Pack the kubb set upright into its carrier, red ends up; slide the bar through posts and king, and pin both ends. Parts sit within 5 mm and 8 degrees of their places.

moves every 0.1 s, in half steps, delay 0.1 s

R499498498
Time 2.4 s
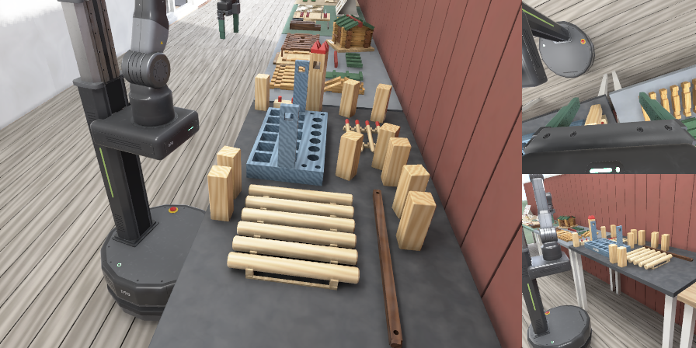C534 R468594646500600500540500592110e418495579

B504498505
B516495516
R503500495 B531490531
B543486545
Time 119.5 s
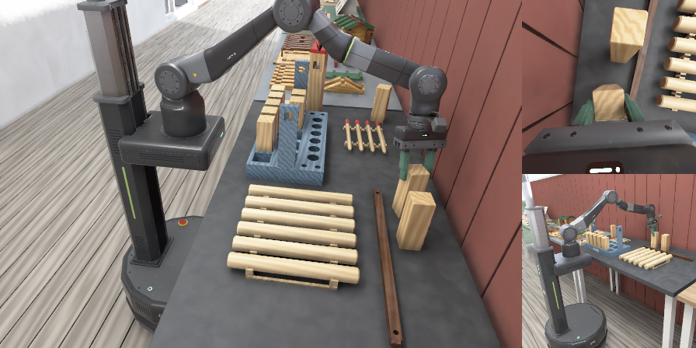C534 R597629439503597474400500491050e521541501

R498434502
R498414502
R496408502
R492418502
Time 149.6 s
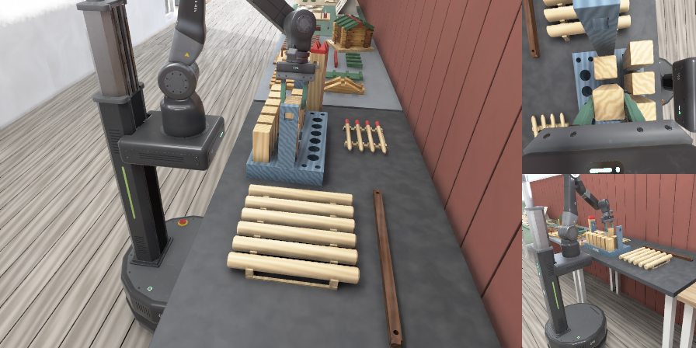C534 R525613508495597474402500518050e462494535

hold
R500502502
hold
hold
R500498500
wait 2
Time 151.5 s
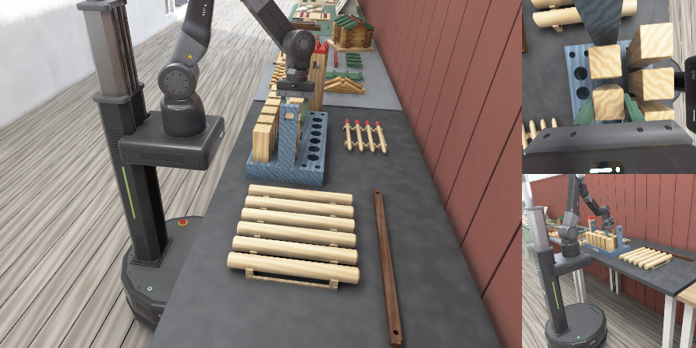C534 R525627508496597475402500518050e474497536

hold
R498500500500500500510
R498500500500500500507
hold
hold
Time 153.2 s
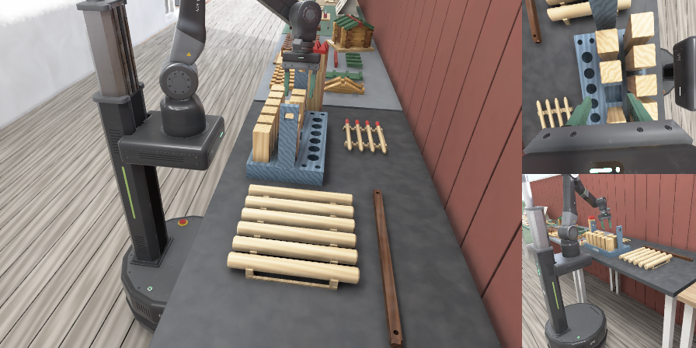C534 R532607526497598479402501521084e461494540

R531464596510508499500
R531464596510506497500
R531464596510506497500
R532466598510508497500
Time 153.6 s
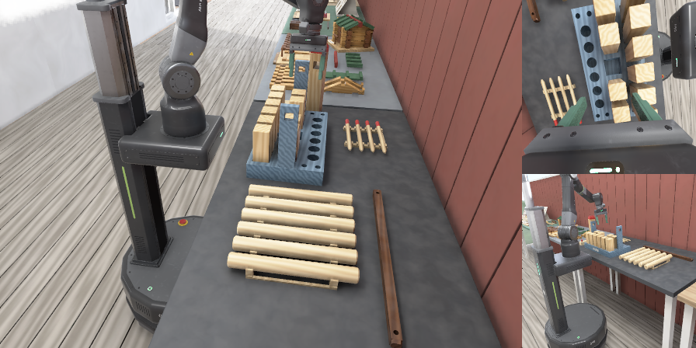C534 R538599547497599485404501526084e462494545

R534466598510508497500
R531466596510506497500
R531466596510506497500
R531466596510506497500
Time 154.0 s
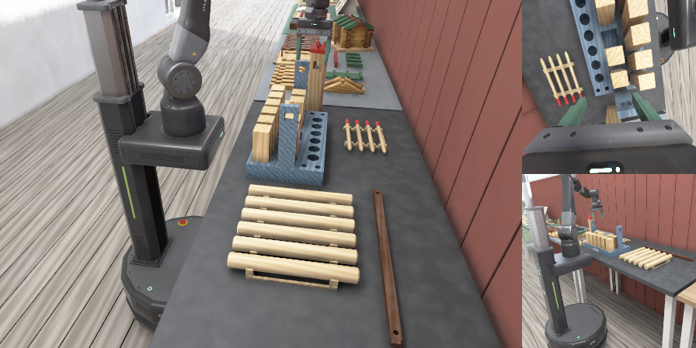C534 R546591571498600492405501532084e466496551

R531466596510506497500
R531468592508506498500
R529470589508506498500
R524476577506504500500
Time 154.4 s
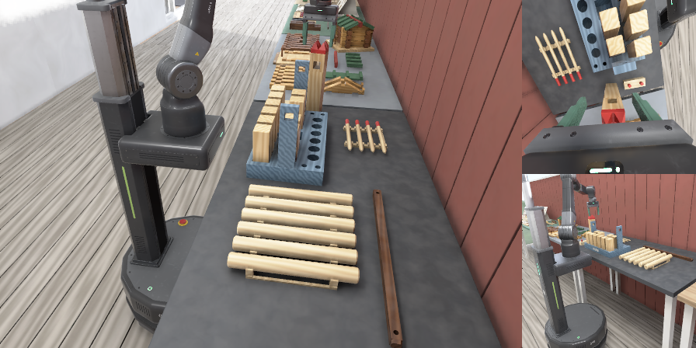C534 R553585589499600497407500536084e472499558

R519482561504502500500
R514492541
R507498524
R501500510
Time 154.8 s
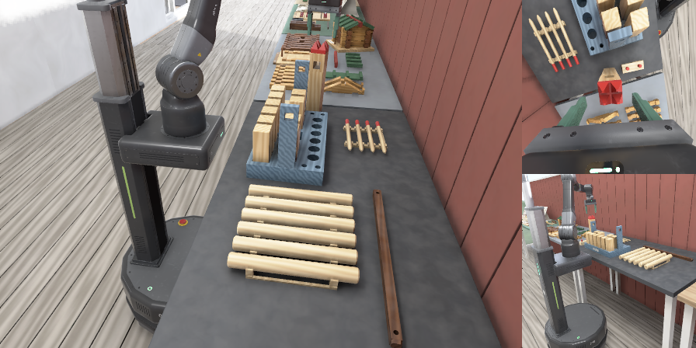C534 R557582602499600499407500537084e476502563

R498498502
hold
hold
hold
hold
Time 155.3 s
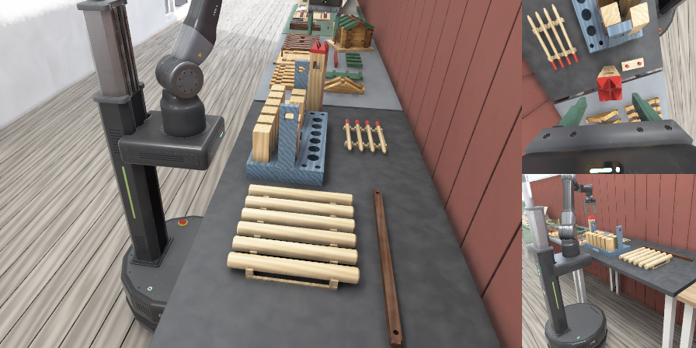C534 R557582602499600500407500537084e476503563

hold
R498498496
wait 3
R496504498
R494514498502500498500
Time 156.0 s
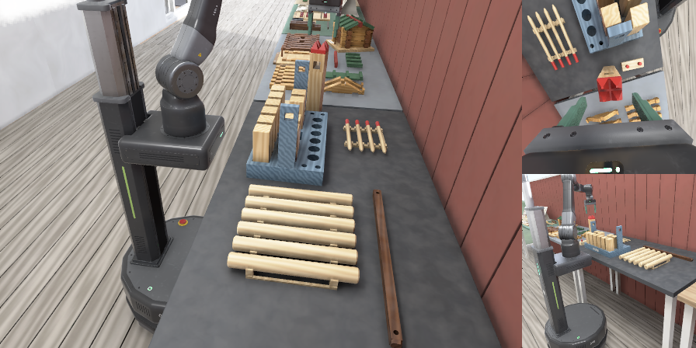C534 R557582602499600500407500537084e476502563

R494526500
R494536500
R496544498
R498546498
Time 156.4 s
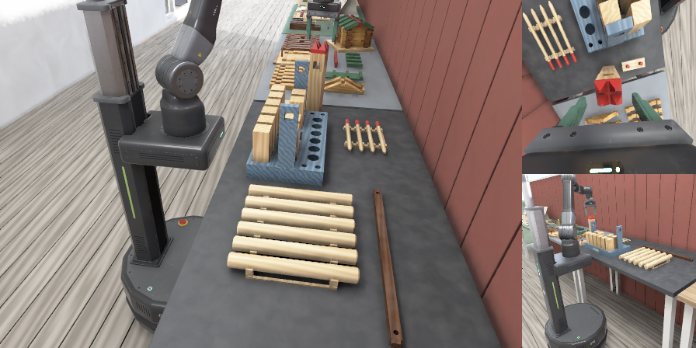C534 R556589602500600500407500537084e476503564

R500542498
R498538498
R498530498
R498520498
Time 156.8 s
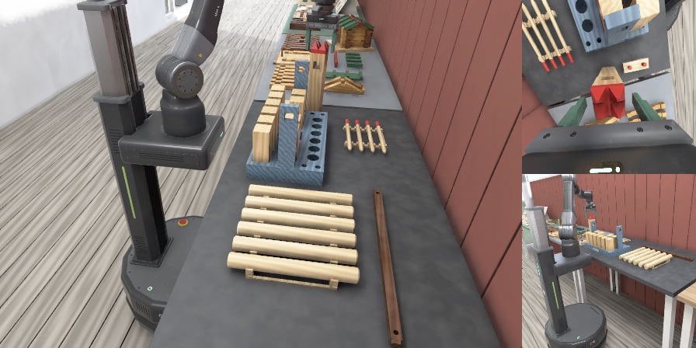C534 R556599602500600500407500537084e479504566

R498508498
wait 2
R498498498500500500460
R498498498500500500460
R498498498500500500460
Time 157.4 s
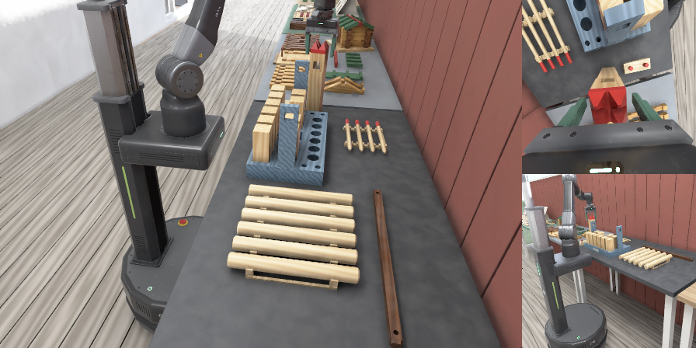C534 R556600602500600500407500537084e479505566

hold
R498498498500500500460
R498498498502500500460
R498498498502500500490
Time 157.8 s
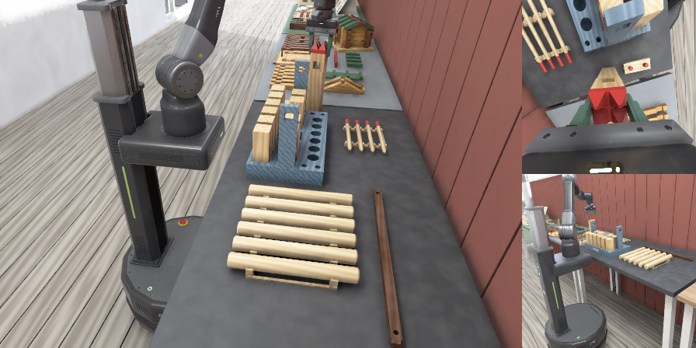C534 R556600602500600501407500537056e479505566

R498498500500500500490
R498498500500500500490
hold
hold
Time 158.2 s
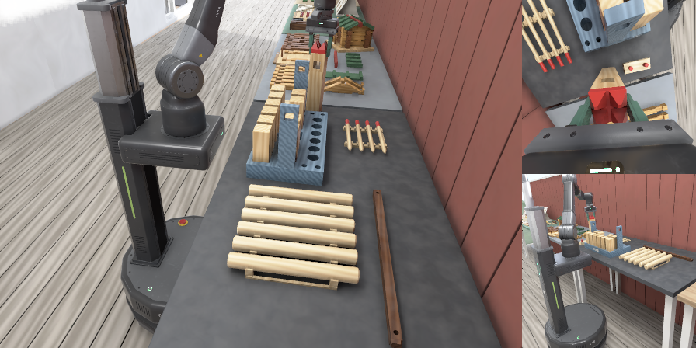C534 R556600602500600500407500537056e479505566

hold
hold
R498488498
R498476498
R498456498
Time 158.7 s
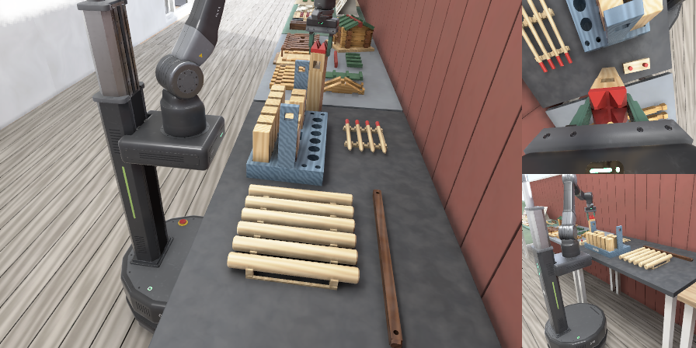C534 R556597602500600500407500537056e479504566

R498440494
R503428478
R510426457
R518432435
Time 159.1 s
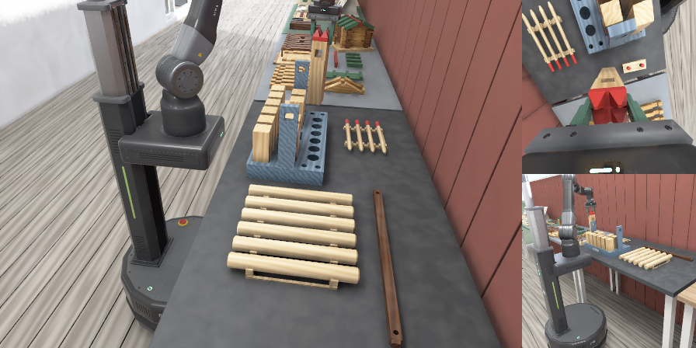C534 R557585598500600500407500537056e476502561

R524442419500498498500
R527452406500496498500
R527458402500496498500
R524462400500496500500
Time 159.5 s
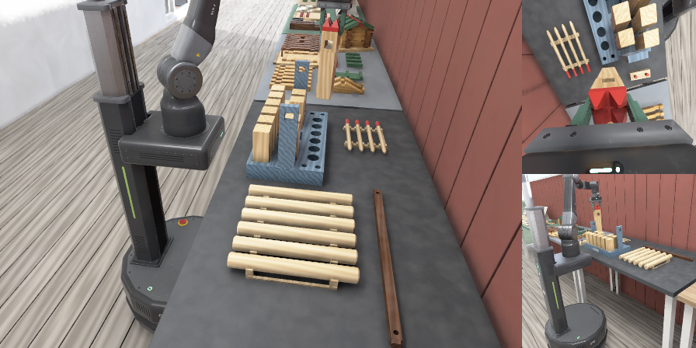C534 R563575579500600501406500535056e475500554

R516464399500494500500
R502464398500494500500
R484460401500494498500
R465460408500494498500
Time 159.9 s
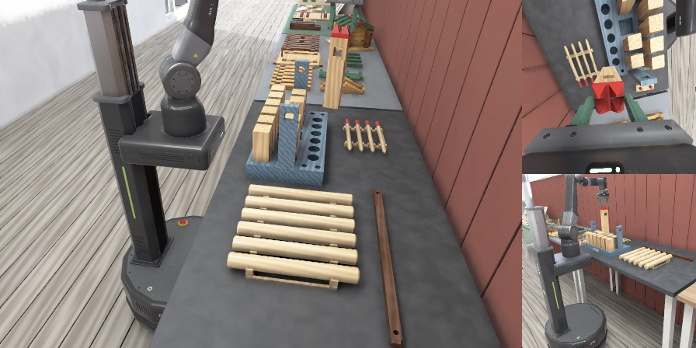C534 R564566555501600501405500530046e473498546

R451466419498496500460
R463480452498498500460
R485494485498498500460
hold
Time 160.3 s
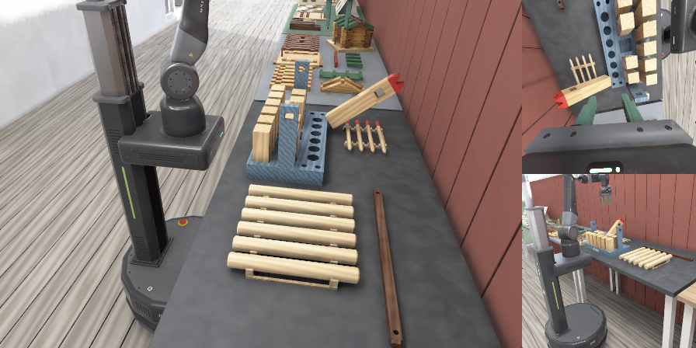C534 R558562547501600500404501528027e465495541

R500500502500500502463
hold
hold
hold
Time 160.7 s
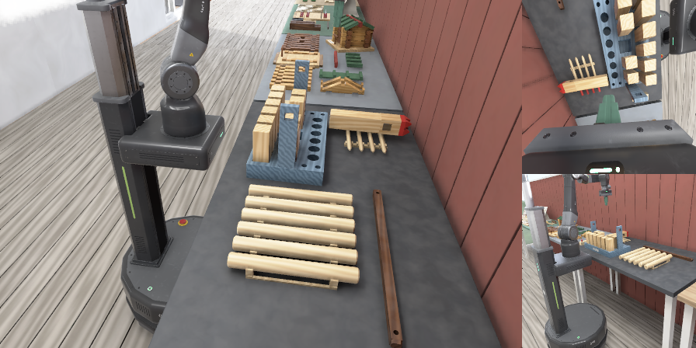C534 R558562547500600501404500529000e466495542

hold
hold
R504498500500502500540
R510500499500506500540
R522514501498514502540
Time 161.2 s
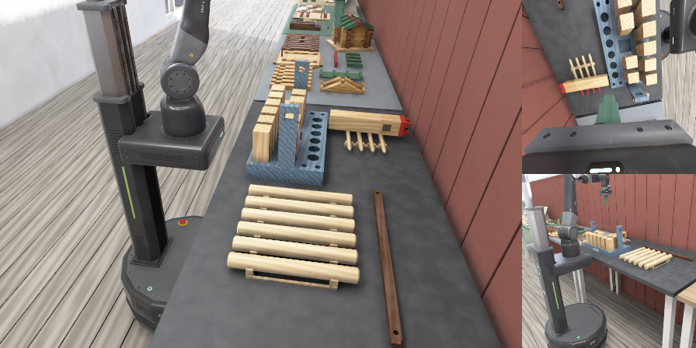C534 R559562547500600501405500531010e467495542

R532532500498520502540
R544548502498528502540
R550554501498534504534
R550558503498536504500
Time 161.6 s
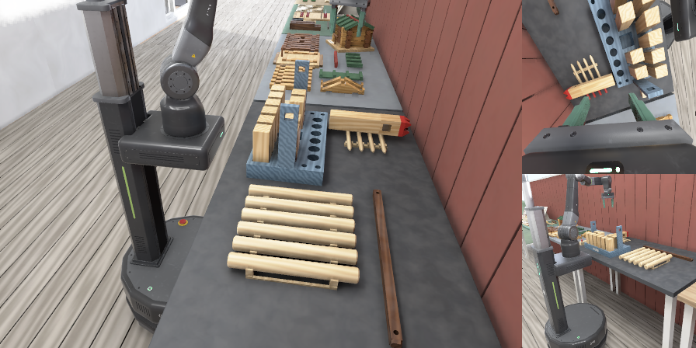C534 R569572547497600499413498549085e479500544

R548560503498538504500
R546558503498538502500
R546554503498538502500
R548550503498536504500
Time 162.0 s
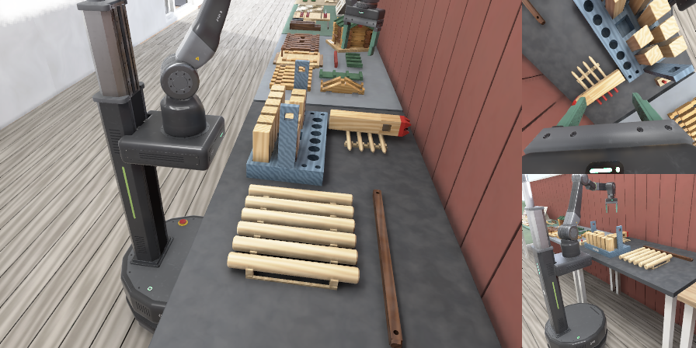C534 R581586548494600499433496574085e492507546

R550550503498536504500
R552548503498538504500
R552544501496538502500
R552544501496538502500
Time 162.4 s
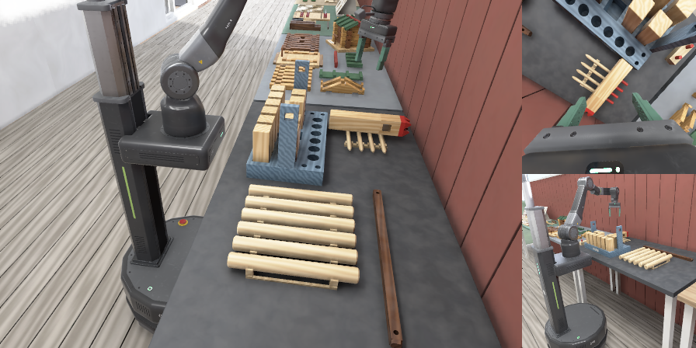C534 R591595549490600499453496588085e506518548

R552546503498538504500
R552550503498538504500
R548554503498536504500
R536560504498536502500
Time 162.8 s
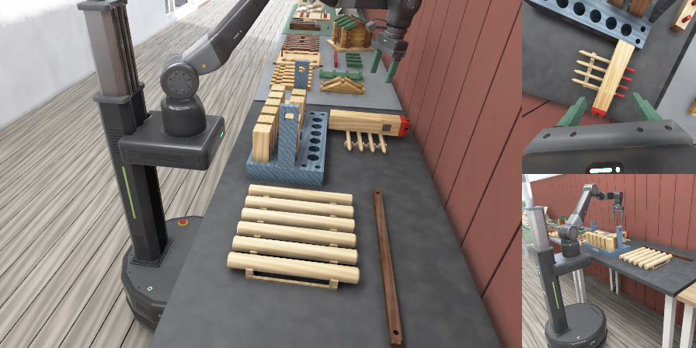C534 R603606550486599500479497598085e519531550

R524568501498538502500
R510574499498538502500
R502576500498536504500
R498570500498530502500
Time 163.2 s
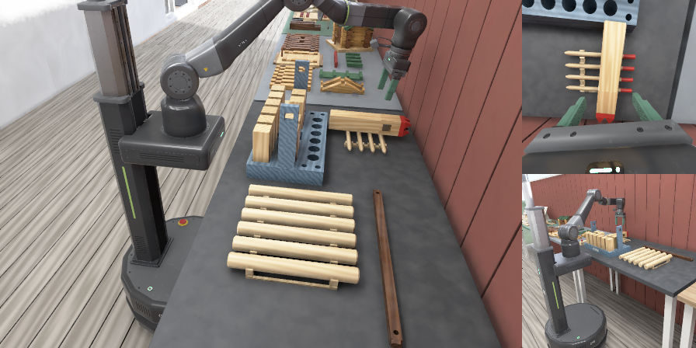C534 R606622551484599503508498600085e526540550

R498560500498524502500
R496542498500516502500
R496526498500508500500
R498510498
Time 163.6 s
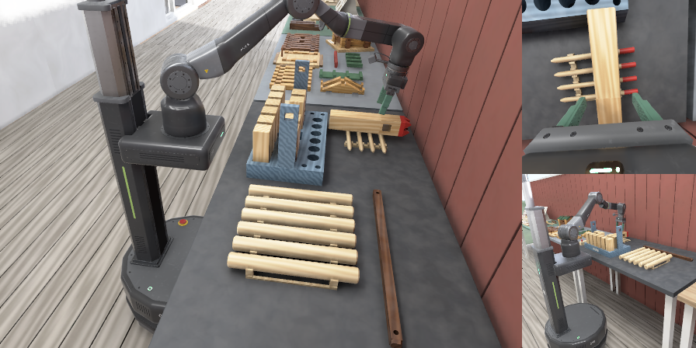C534 R606632550483598504520499598085e528544550

R498502500
hold
hold
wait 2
R498506496
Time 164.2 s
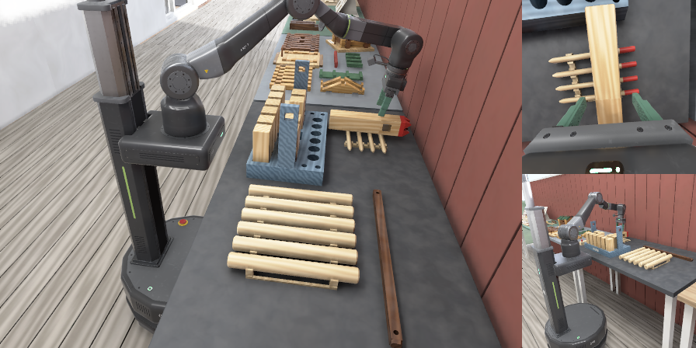C534 R606633551484599504520499598085e528544550

R496516496
R496532496
R498544496
R498548498
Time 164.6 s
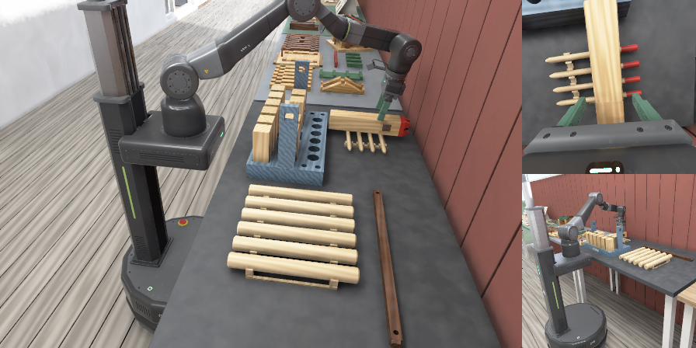C534 R606641550483599504520499598085e529547550

R498546498
R496534500
R498524498
R498510500
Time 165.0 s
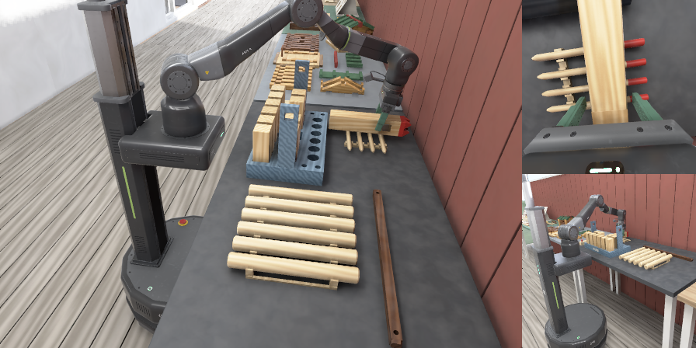C534 R606648550483599504520499598085e531550550

hold
hold
R498498498500500500460
R498498498500500500460
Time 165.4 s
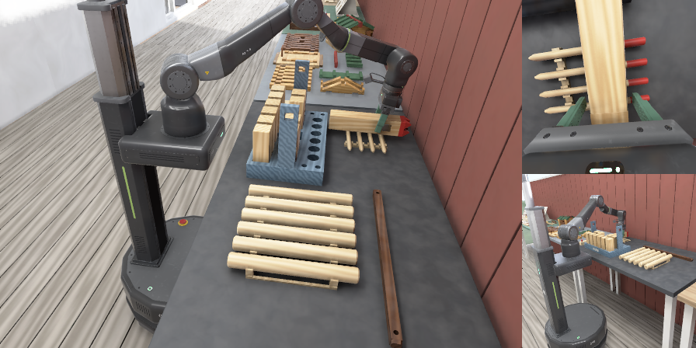C534 R606648550483599504520499598085e531550550

R498498498500500500460
R498498498500500500460
R498498498500500500460
R498498498500500500490
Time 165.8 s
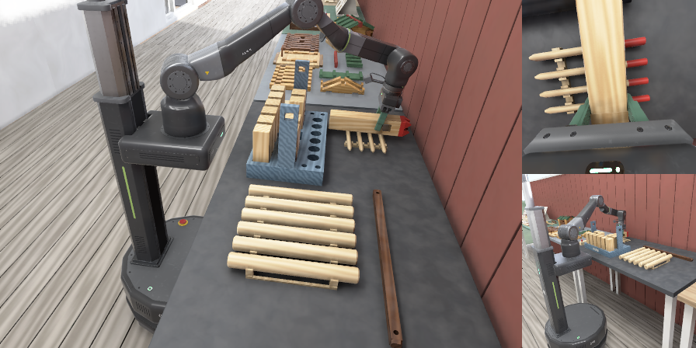C534 R606648550483599504520500598056e531550550

R498498498500500500490
R498498498500500500490
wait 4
R498488498
R498476498
R498454500
R498440500
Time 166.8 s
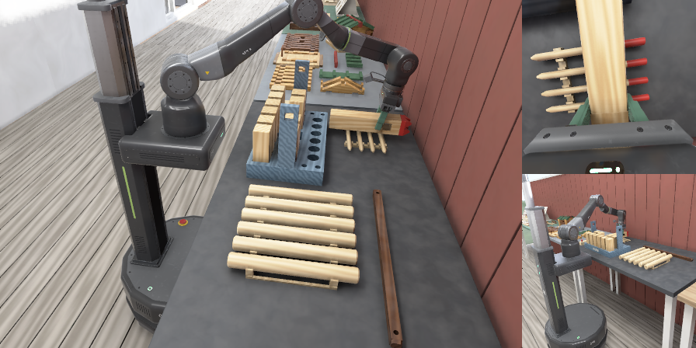C534 R606644550484599504520500598056e530548550

R500434500502498494500
R500436498503494486500
R502432494507490480500
R504426492507488474500
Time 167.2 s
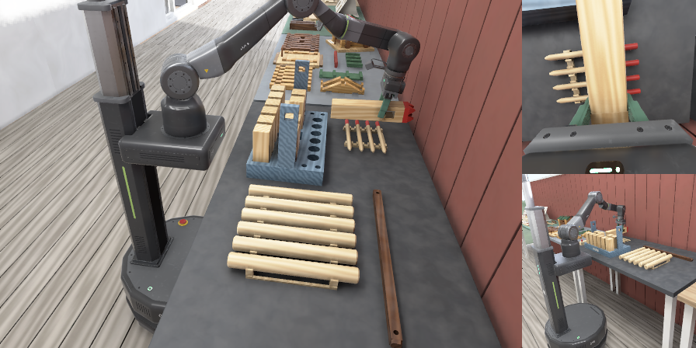C534 R606632550491599505517497598056e524538549

R503424486508486469500
R501426482508486467500
R503432474508486467500
R502442470508486467500
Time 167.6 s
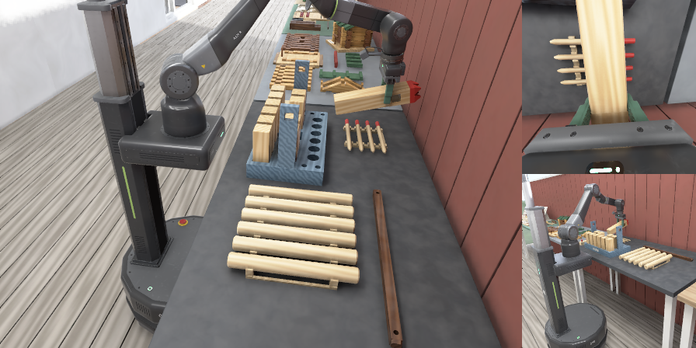C534 R608615546517598512503487599056e512522544

R500452462508486465500
R498458458508486465500
R497464454506486468500
R497472452506486468500
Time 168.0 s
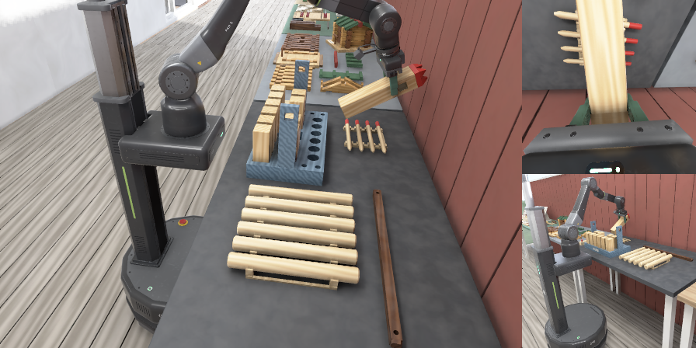C534 R608608539537591519490483598056e502513538

R497478450508486467500
R495482448508486467500
R495486448508486467500
R495488448508486467500
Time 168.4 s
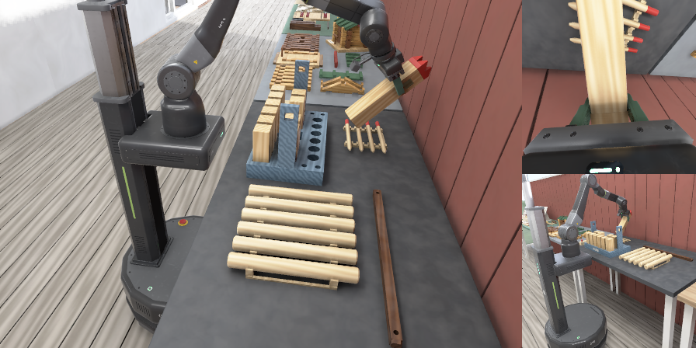C534 R608604527558575530474482595056e497510529

R495490448508486467500
R493492448508486465500
R493496446508484465500
R493496446506484466500
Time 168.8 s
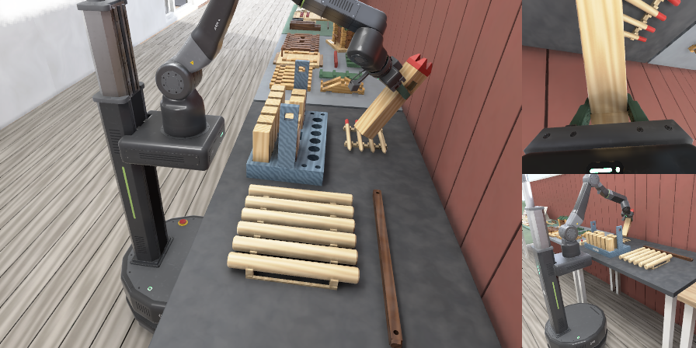C534 R608603517571559539462485591056e496511518

R493500446506484466500
R491504446508484465500
R491508444508486467500
R491510444508486467500
